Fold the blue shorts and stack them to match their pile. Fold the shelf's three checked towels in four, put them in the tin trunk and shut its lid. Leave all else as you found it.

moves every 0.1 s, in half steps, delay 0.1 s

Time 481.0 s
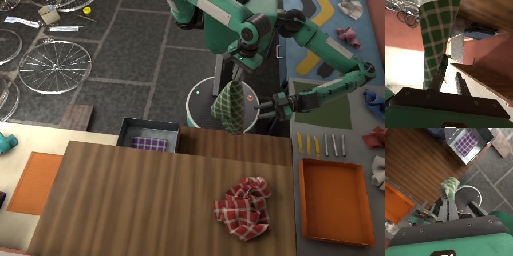C563 R534696398486599496428493569003e477642468 L561742390402517486514500401034e692750445

L459510489499518503496
L456510489499518503500
L457510490500518500500
L457510493500518500500
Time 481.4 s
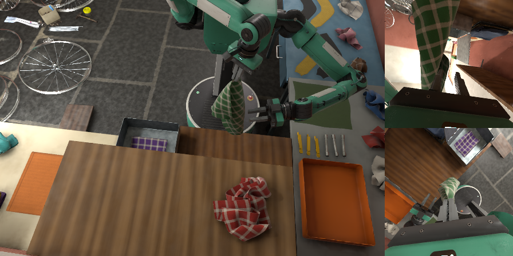C563 R534696398486599496428493569003e477642468 L552745387401516499501500400029e684757437

L455508494499516503500
L453506498499512503500e453518467
R499498503 L452506501499510503500e455514470
L453504505e460508474
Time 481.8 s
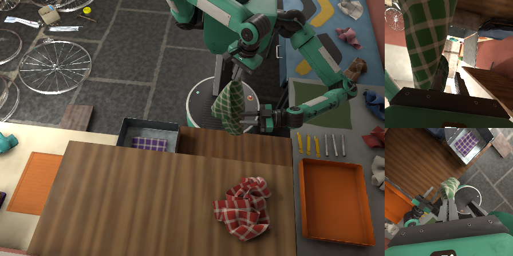C563 R534696398486599496428493569003e477642468 L543747386402514510490500400029e673762430

L452502508500502500500
L457502508
L461502507
L470500506
